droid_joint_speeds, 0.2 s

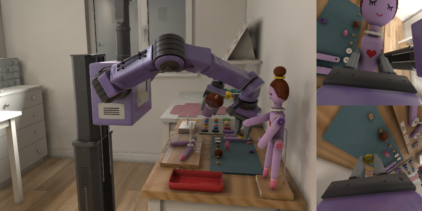R joints 119 29 49 87 -22 -71 -4, 539 -106 118, -9 32 -94, -84 49 24, 28. L joints 140 52 27 115 6 -64 127, 408 135 160, -23 -73 -64, -93 -3 36, 51. Torso joints 679. Base. Camera 451 -1228 438, -20 96 -19, 98 20 -2

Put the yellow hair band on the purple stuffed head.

[0.16, 0.39, 0.26, 0.31, 0.77, 0.00, 0.38, 1.00, 0.01, 0.00, 0.00, 0.01, 0.00, 0.00, 0.00, 0.57, 0.000, 0.000, 0.000, 0.00]
